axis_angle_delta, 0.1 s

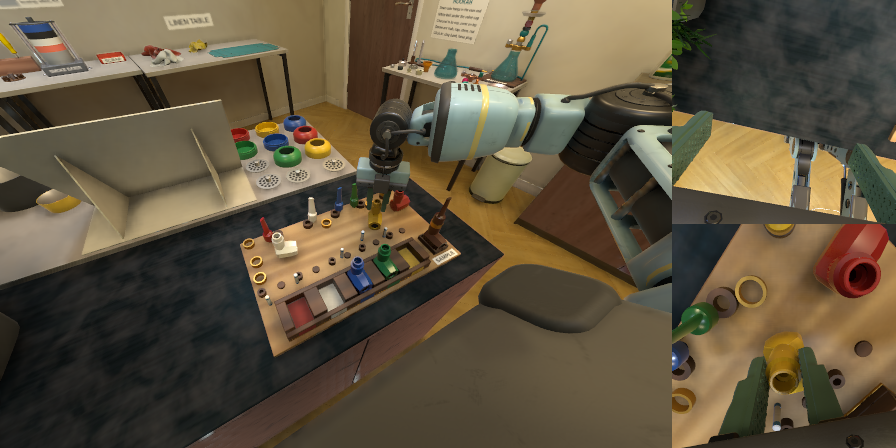R 540 -332 68, 0 -1 -100, -64 -77 0, 25. L 438 272 261, 0 0 -100, 0 -100 0, 110. Base. Head -29 48. Camera 223 -38 462, 59 -32 -74, -48 -88 0

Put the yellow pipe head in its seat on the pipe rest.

right position: 0.0 0.0 0.2; gripper: 0.0
